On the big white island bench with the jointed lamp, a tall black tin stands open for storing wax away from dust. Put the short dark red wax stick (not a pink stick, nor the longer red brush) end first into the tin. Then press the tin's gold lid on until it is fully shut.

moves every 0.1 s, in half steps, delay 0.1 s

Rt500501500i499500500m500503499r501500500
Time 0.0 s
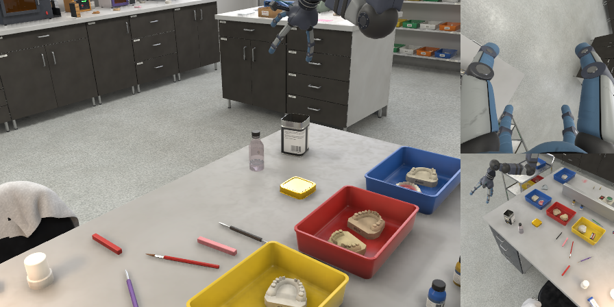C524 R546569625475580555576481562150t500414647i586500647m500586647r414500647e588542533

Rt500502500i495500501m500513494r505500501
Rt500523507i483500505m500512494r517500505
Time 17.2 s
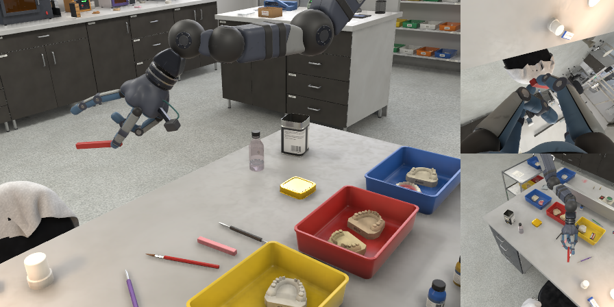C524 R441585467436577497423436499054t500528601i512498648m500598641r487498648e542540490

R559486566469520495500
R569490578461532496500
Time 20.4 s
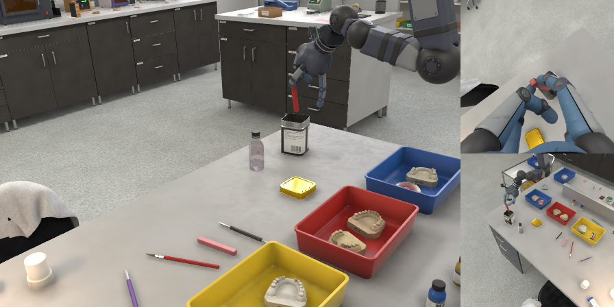C524 R545591581459575551566563460054t500528601i512498648m500598641r487498648e614562502

hold
hold
R501524504501500496500
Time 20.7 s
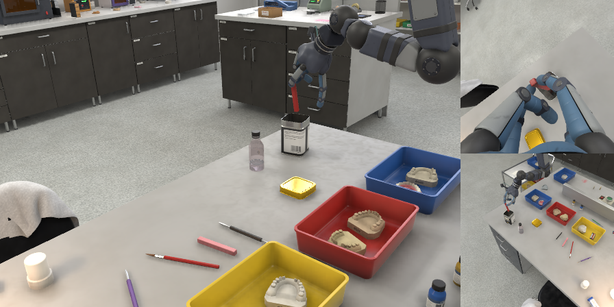C524 R545591581459575551566563460054t500528601i512498648m500598641r487498648e614562502

R501546506501502494500
R501550506495508497500
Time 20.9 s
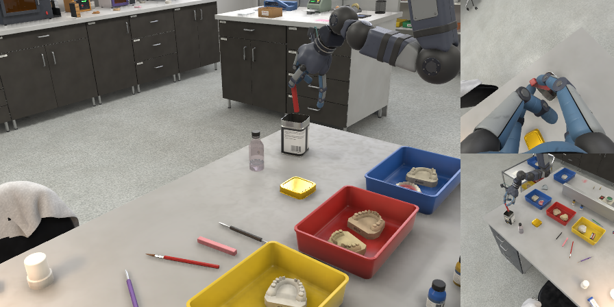C524 R545593581460576551567563460054t500528601i512498648m500598641r487498648e614562502

R501542504492514501500
R499534504490518504500
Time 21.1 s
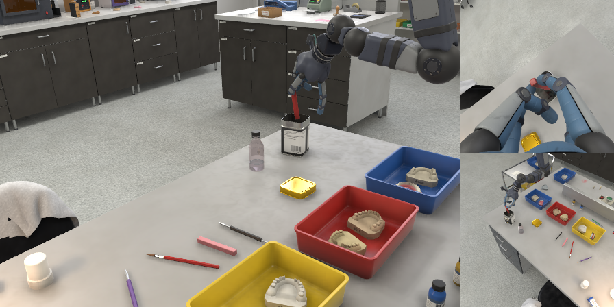C524 R545600582463577551566561456054t500528601i512498648m500598641r487498648e614562504

R501526504489522506500
R501524504489522506500
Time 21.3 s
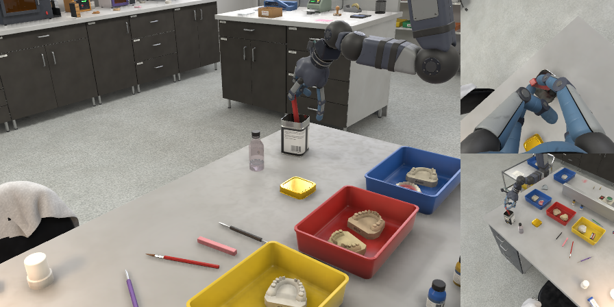C524 R545603582464578551563561451054t500528601i512498648m500598641r487498648e614563505

R502524502489522506500
R500522502491522505500
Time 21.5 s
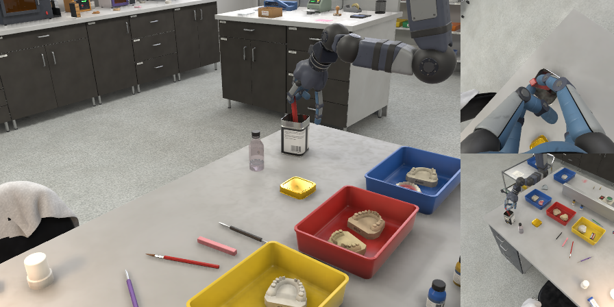C524 R546605583467580551557560443054t500528601i512498648m500598641r487498648e613563507

R500522502491522505500
R500522502490522504500
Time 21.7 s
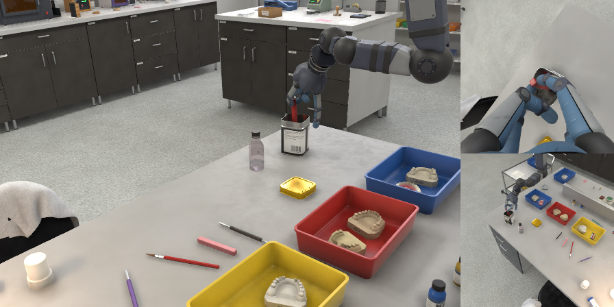C524 R546608583469581550550559437054t500528601i512498648m500598641r487498648e612564509

R498524502492522503500
R498526500492522503500
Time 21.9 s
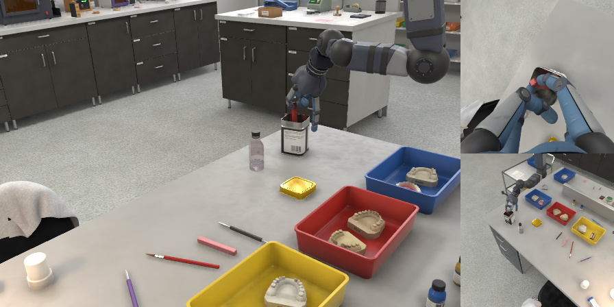C524 R546610583472582550544557431054t500528601i512498648m500598641r487498648e610564510

R500528500494522501500
R498528502499516496500
